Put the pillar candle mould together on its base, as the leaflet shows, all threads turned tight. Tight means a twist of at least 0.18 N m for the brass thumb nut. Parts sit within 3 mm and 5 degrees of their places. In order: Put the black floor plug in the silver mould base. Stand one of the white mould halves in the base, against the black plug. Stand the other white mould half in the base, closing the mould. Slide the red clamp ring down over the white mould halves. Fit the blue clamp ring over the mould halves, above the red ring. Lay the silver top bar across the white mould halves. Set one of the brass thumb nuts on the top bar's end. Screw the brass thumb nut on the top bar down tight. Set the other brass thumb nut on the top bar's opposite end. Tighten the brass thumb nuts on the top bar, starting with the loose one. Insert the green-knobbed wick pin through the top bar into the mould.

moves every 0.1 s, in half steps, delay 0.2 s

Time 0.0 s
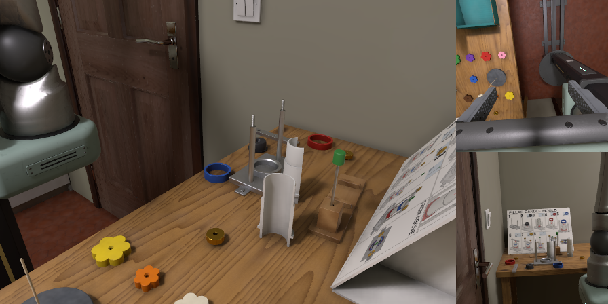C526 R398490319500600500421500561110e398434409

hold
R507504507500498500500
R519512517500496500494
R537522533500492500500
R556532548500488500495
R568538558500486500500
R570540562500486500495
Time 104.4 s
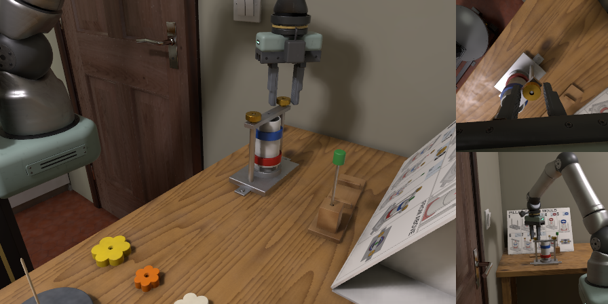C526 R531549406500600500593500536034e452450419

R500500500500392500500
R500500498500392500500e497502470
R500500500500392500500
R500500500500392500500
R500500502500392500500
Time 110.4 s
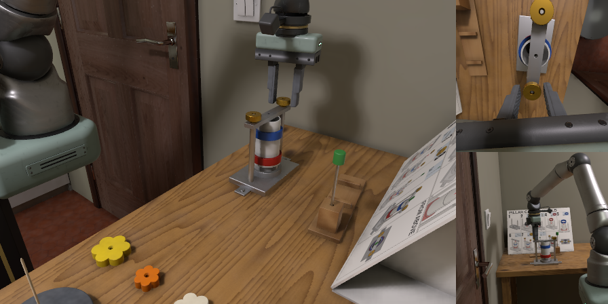C526 R531549406500600500407500536034e450452403

hold
hold
R500500500500500500500
hold
R500500500500508500481
R500500500500546500500
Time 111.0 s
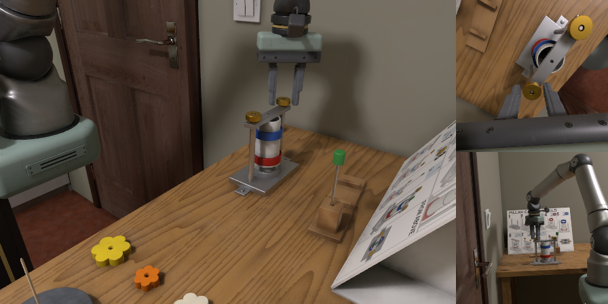C526 R531549406500600500400500498034e450453400

R500500500500588500500
R500500500500606500500
R500500500500608500500e502494524
R500500500498608500500
R500500500498608500500
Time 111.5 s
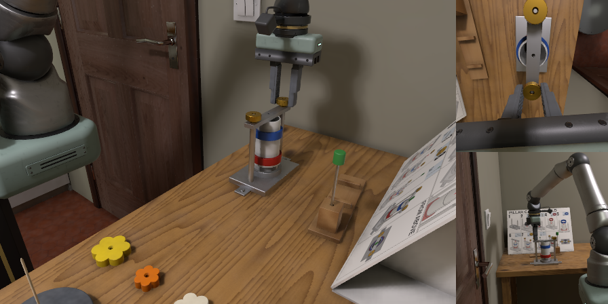C526 R531549406500600501420500560026e450451404

R500500500500608500500
R500500500500610500500
R500500500500610500500e503498520
R500500500500602500500
R500500500500576500500
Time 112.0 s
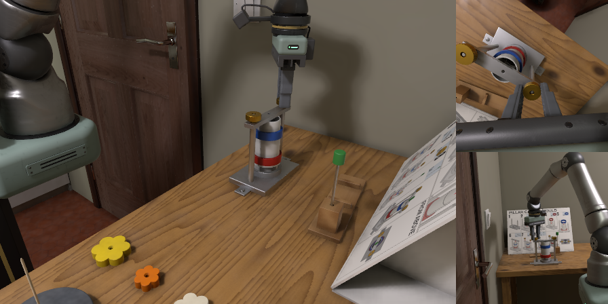C526 R531549406500600500512500599026e451450412

R500500500500550500500
R500500500500540500500
R500500500500536500500
R500500500500536500500
R500500500500540500500
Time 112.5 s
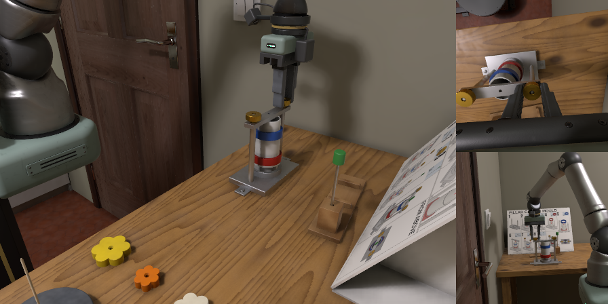C526 R531549406500600500567500574026e451450416

R500500500500566502500
R500500500500594502500
R500500500500606500500
R500500500498602500500e503502520
R500498500498576500500
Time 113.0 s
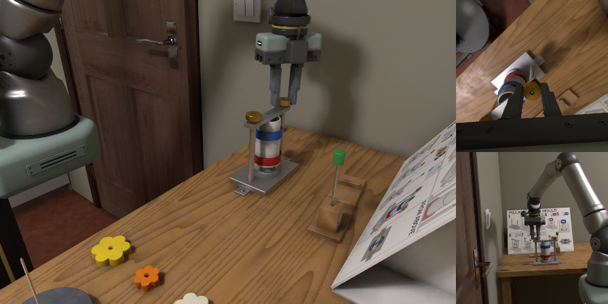C526 R531549406500600501598500519026e452450420

R500498500500550500500
R500498500500538500500
R500498500500536500500
R500498500500536500500
R500498500500540500500
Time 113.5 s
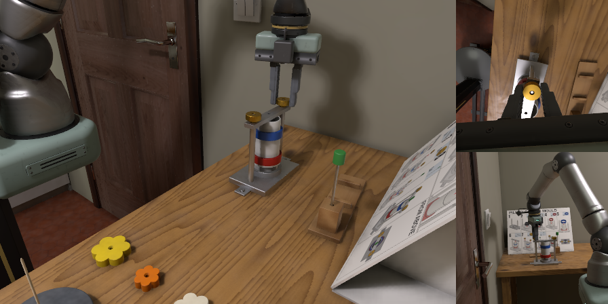C526 R531549406500600500590500457026e452450424

R500498500500566500500
R500498500500594500500
R500498500500606500500
R500498500500594500510
R500498500500516500508e500500498
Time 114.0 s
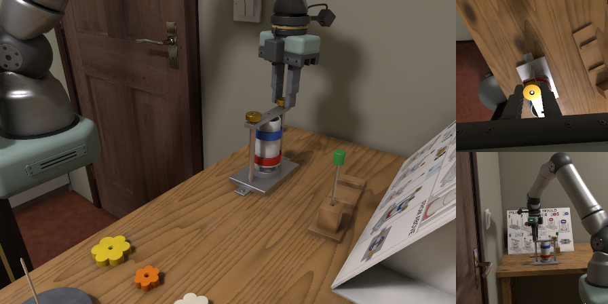C526 R531549406500600500549500413026e453451428

R500498500500432500500
R500500498500398500500
R500500500500392500500
R500500500500392500500
R500502500500392500500
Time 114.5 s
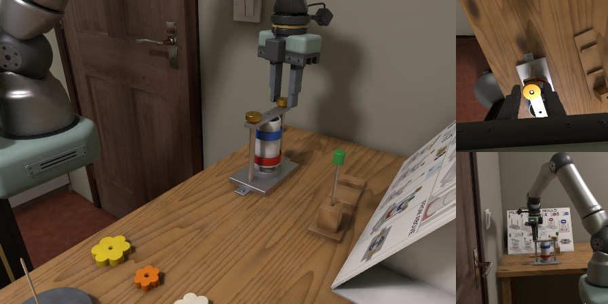C526 R531549406500600500571500430034e453451428

R500502500500390500500
R500500500500396500500e495498470
R500500500500422500500
R500500500500450500500
R500500502500462502500
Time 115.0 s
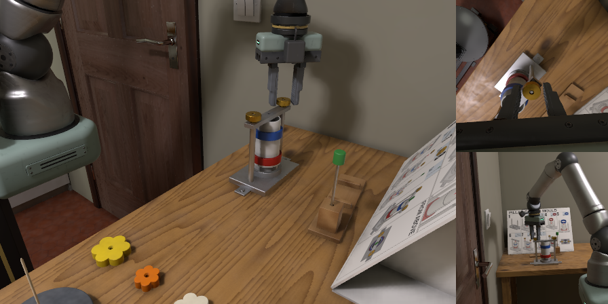C526 R531549406500600500598500522034e452450421

R498500500500466502500
R500500500500466500500
R500500500500460500500
R500500500500432500500
R500500500502406500500
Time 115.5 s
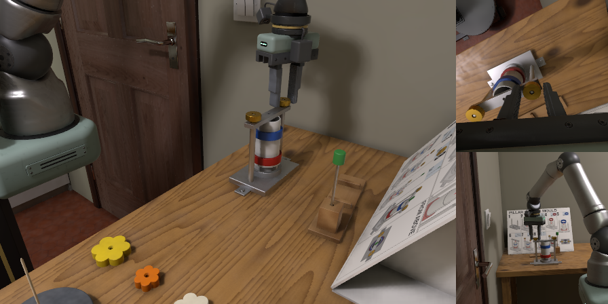C526 R531549406500600500580500560034e451450417

R500500498502394500500
R500500500500396500500e495502470
R500500500500422500500
R500500500500450500500
R500500502500462500500
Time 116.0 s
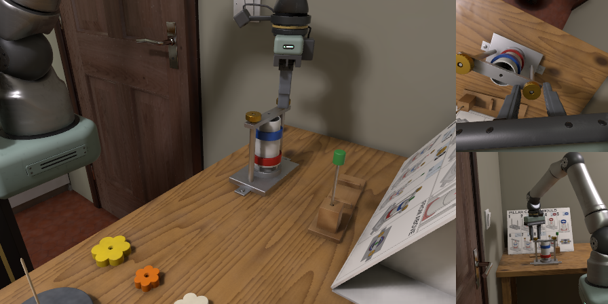C526 R531549406500600500505500600034e450450411

R500500500500466500500
R500500498500466500500
R500500500500460500500
R500500500500434500500
R500500500500406500500
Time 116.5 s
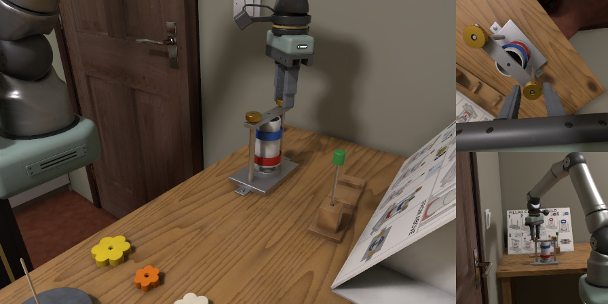C526 R531549406500600500472500596034e450451409

R500500500500394500500
R500500500500392500500
R500500500502392500500e497506466
R500500500502406500482
R500500500500484500500
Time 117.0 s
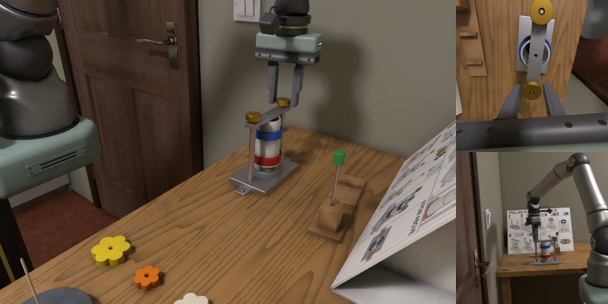C526 R531549406500600500407500536034e450452404

R500500502500562500500
R500500502500572500500
R500500502500550500500
R500500502500538500500
R500500502500538500500
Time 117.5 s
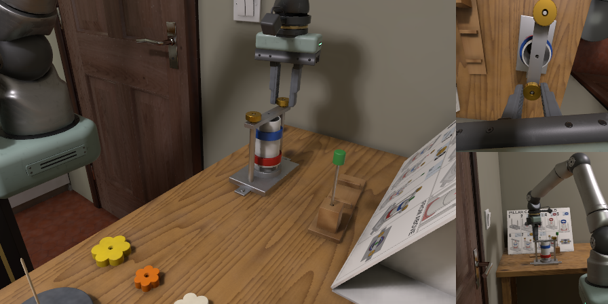C526 R531549406500600500411500546025e450452403

R500500502500536500500
R502500502500540500500
R502500502500568500500e502498512
R502500502500590500500
R502500502500576500500
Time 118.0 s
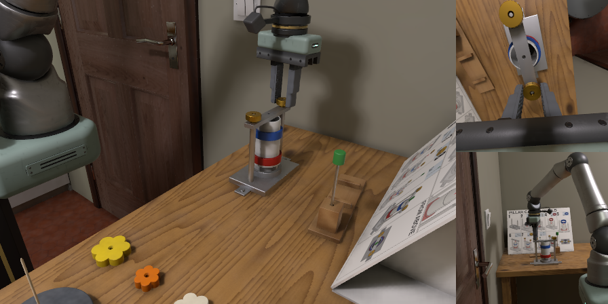C526 R531549406500600500436500577025e450451406

R502500500500550500500
R502500500500538500500
R502500500500536500500
R502500500500536500500
R502500500500542500500
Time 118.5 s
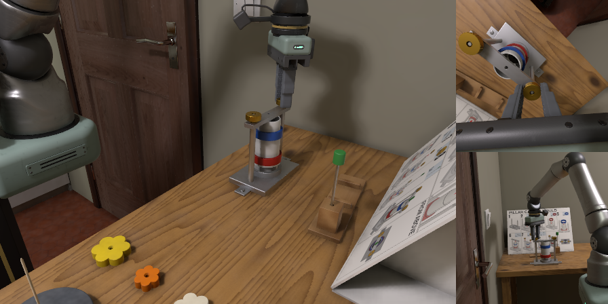C526 R531549406500600501492499600025e451450411

R502500500498568500500
R502500500498594500500
R502500500498606500500e501500520
R500500500500478500500
hold
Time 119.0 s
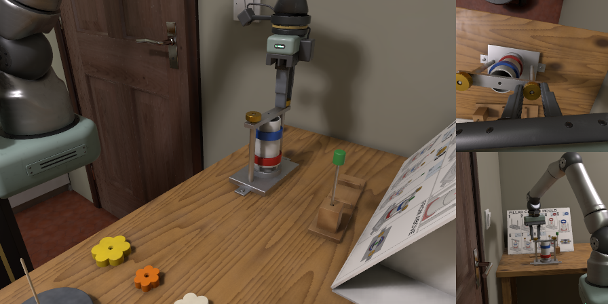C526 R531549406500600500551500586026e451450415

hold
hold
hold
R498500500500546500500
R498500500500592500500
